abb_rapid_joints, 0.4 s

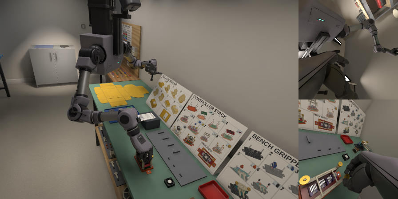R joints 6 38 103 24 -73 25, 506 -487 87, -1 -1 -100, 96 -28 -1, 11, tips 16 36 123, 22 62 125, 5 62 124, -11 41 63, -27 38 58. L joints -11 53 138 158 -36 -166, 358 107 349, 74 -64 18, 66 65 -39, 96, tips 15 12 123, 26 -105 124, 5 -106 125, -16 -106 122, -40 -102 103. Torso joints 471. Base. Camera 694 -1106 727, -26 86 -44, 94 32 7
T_ROB_R: MoveAbsJ [5.6,37.8,102.9,23.8,-72.6,24.8], vmax, fine, tool0;
T_ROB_R: g_MoveTo 10.9;
T_ROB_R: Set_thumb [15.7,35.9,122.6];
T_ROB_R: Set_index [21.8,61.8,124.6];
T_ROB_R: Set_middle [5.0,61.7,124.0];
T_ROB_R: Set_ring [-11.4,40.6,63.3];
T_ROB_R: Set_little [-27.2,38.0,57.5];
T_ROB_L: MoveAbsJ [-11.0,52.7,138.3,158.3,-36.5,-166.3], vmax, fine, tool0;
T_ROB_L: g_MoveTo 96.0;
T_ROB_L: Set_thumb [15.1,12.0,123.1];
T_ROB_L: Set_index [25.9,-105.5,124.4];
T_ROB_L: Set_middle [5.0,-106.2,125.3];
T_ROB_L: Set_ring [-16.1,-106.3,121.7];
T_ROB_L: Set_little [-39.7,-102.1,103.2];
Set_torso [471.0];
Set_base [0.0,0.0,0.0];

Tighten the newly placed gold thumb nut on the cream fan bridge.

T_ROB_R: MoveAbsJ [10.7,48.8,92.5,67.3,-70.0,-30.4], vmax, fine, tool0;
T_ROB_R: g_MoveTo 0.8;
T_ROB_R: Set_thumb [15.5,39.0,122.2];
T_ROB_R: Set_index [21.9,61.4,124.2];
T_ROB_R: Set_middle [5.0,60.1,124.0];
T_ROB_R: Set_ring [-11.4,40.3,63.4];
T_ROB_R: Set_little [-27.1,37.7,57.3];
T_ROB_L: MoveAbsJ [-11.0,52.8,138.3,158.4,-36.4,-166.4], vmax, fine, tool0;
T_ROB_L: Set_thumb [15.0,12.0,123.1];
T_ROB_L: Set_index [25.9,-105.4,124.4];
Set_base [0.1,0.0,0.0];
